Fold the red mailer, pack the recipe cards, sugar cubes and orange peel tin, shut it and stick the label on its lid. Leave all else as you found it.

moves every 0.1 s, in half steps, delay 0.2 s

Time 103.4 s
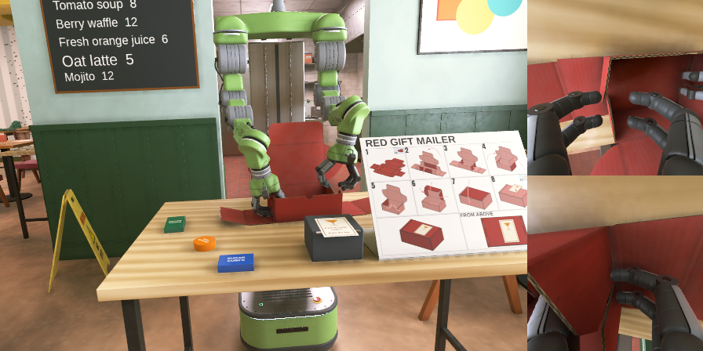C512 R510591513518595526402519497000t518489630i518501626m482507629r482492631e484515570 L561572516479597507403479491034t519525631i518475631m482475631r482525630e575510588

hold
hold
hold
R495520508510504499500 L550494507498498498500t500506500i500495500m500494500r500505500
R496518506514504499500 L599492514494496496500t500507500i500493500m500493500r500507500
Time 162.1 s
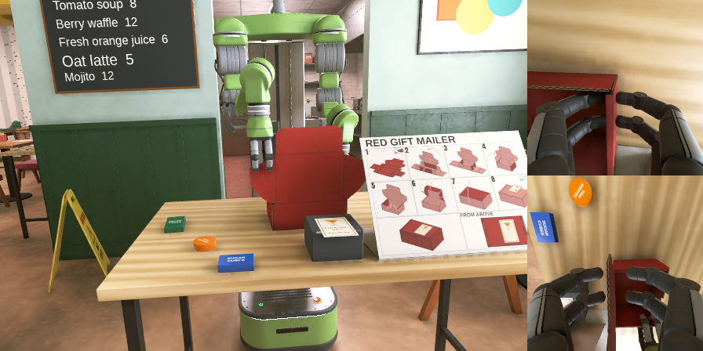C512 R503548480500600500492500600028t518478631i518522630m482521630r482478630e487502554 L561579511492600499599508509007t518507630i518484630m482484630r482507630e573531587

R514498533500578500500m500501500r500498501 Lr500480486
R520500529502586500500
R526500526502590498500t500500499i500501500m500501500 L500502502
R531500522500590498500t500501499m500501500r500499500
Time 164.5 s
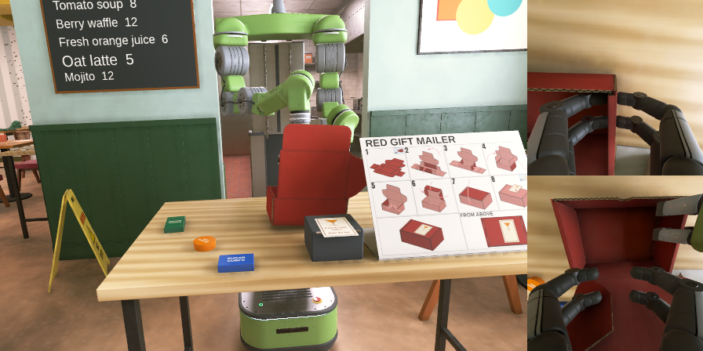C512 R532554491500600491600500508039t518472630i518527631m482527631r482473630e496500565 L562579511492600499599508509005t518507629i518486629m482486630r482507630e573531587

R439450544512500501500 L500496502t500501500i500500501m500500501r500500501
R455444539510500503500r500499500 L500494502i500499500m500499500r500501500
R480446535r500498500 L500492502t500502500i500498499m500498499r500502500
R495466522 Lt500502500i500498499m500498499r500502500
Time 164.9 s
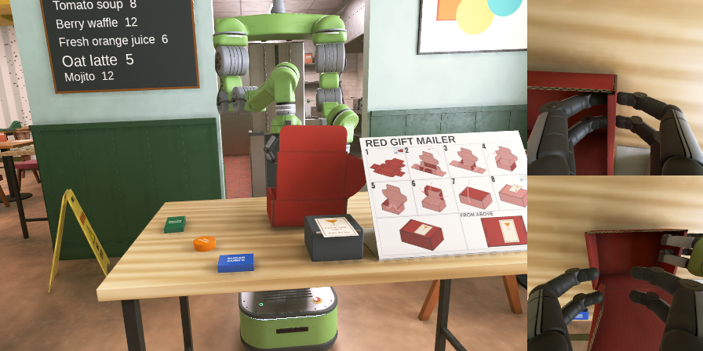C512 R521547502501600496600499508039t518473630i518527631m482527631r482474630e490498574 L562579511492600499599508509006t518507630i518486630m482485631r482507630e573531587

R499488510 Lt500508501i500494499m500495499r500508499
Lt500509500i500493500m500493500r500510499
L498498500i500495501m500496500r500509500
Lt500504500i500500501m500500501r500505501
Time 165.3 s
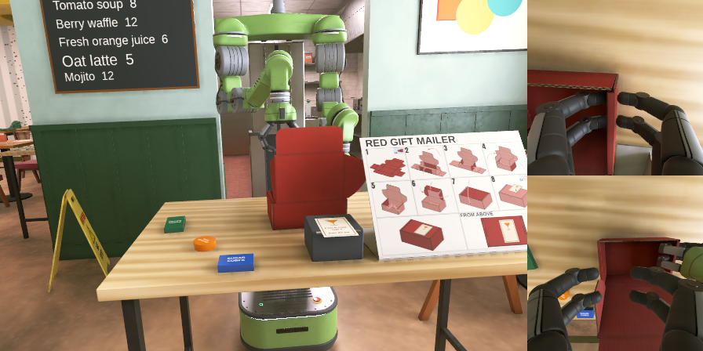C512 R519539507500600498600500508038t518473630i518527631m482527631r482473630e489499576 L562578511492600499599508509013t518511630i518483630m482482630r482510630e573531587

Li500503501m500503501
R498498504
R496498504 L498498504
hold
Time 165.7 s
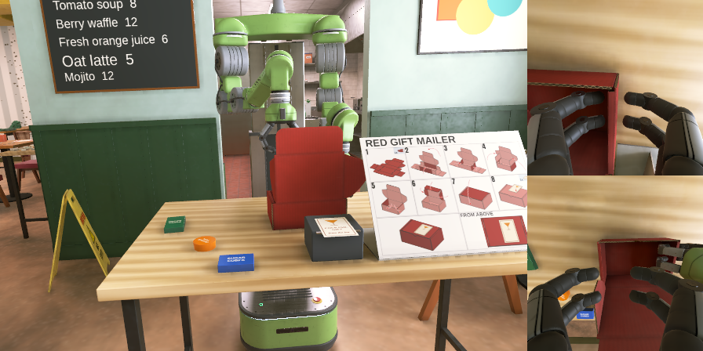C512 R519539507500600499600500508038t518473630i518527631m482527631r482473630e489499575 L561578511492600499599508509024t518519630i518479630m482479631r482519631e573531587

hold
hold
R470530506500500496500t500505500i500495500m500495500r500505500 L500496502
R443562510500498494500 L500488502
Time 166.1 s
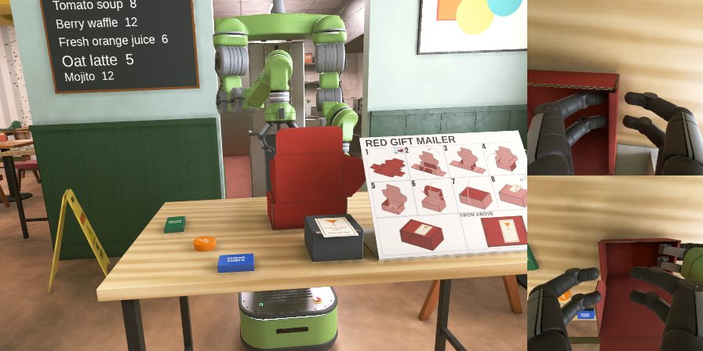C512 R518539507500600499600500508038t518473630i518527631m482527631r482473630e489499576 L561578511492600499599508509022t518519630i518481631m482481631r482519631e573531587

R451584507500500494500i500495500m500495500r500505500 L498458502
R476594500500500494500t500502500i500495500m500495500r500505500 L502430502500506500500t500503500i500497500m500497500r500503500
R488594495500500494500t500502500 L520416499498536498500
R496586494500500494500t500502500i500495500m500495500r500505500e496564500 L538416496496566496500e507450482
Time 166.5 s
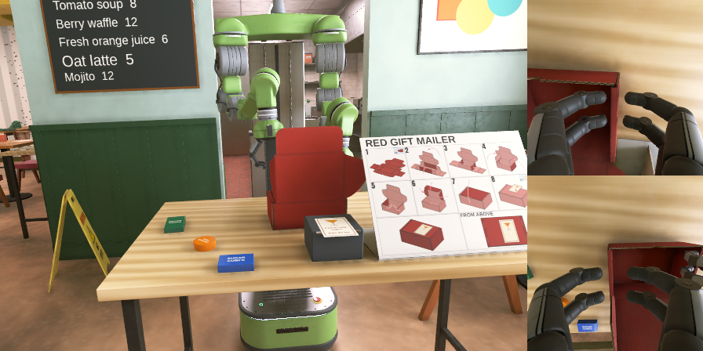C512 R510554508504600500600496509029t518477630i518522630m482522631r482477630e485507579 L561572511492600499599508508022t518519630i518481631m482481631r482519631e573529587

R500572498t500503500i500496500m500496500r500504500 L543414489496580496500e509436479
R500558500t500504500i500495500m500495500r500505500 L541414481496584496500
R500542502t500504500i500495500m500495500r500505500 L534416468496582496500
R500530504t500504500i500495500m500495500r500505500 L529420460496582496500
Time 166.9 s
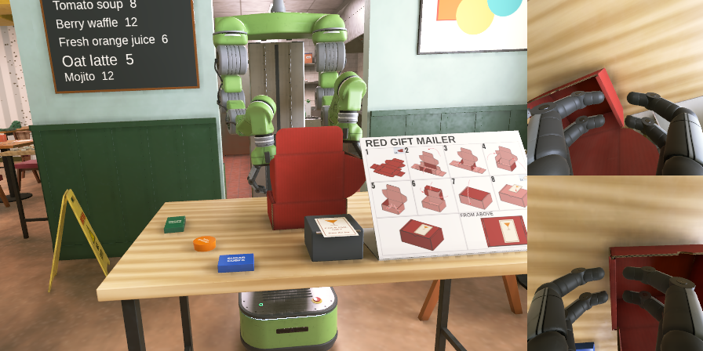C512 R509572507507600501599493509021t518480631i518517631m482517631r482483630e484518580 L569553509494600499591505460028t518522631i518478631m482478631r482522631e574519583

R500512500t500504500i500495500m500495500r500505500 L522428445496582496500
Rt500504500i500495500m500495500r500502500 L512444435498582494500
Rt500504500i500495500m500495500r500499500 L495472424498580494500
R500500502t500504500i500501500m500500499 L483504423496574496500
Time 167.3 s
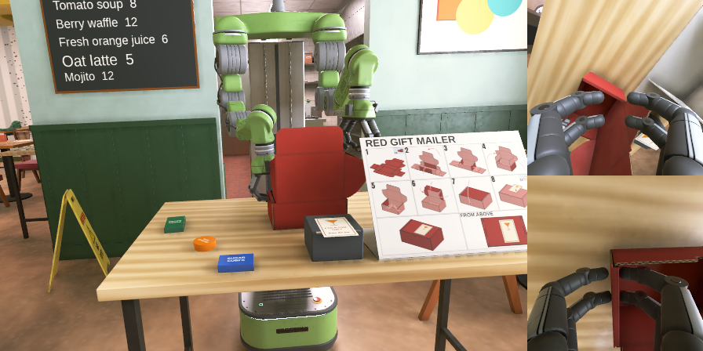C512 R509577507507600500599493509010t518485631i518512631m482512631r482488631e483521581 L575537498496600500550502413028t518522631i518478631m482478631r482522631e576504572

R500506502t500502499i500496498m500496498r500505498 L485538451496546498500
R500510502t500507495i500488492m500488492r500514493 L493560488
R500512504t500511492i500480487m500480487r500520488e500512498 L496562506
R500512504t500512491i500479485m500478485r500521486 L497550512498496500500e500478534
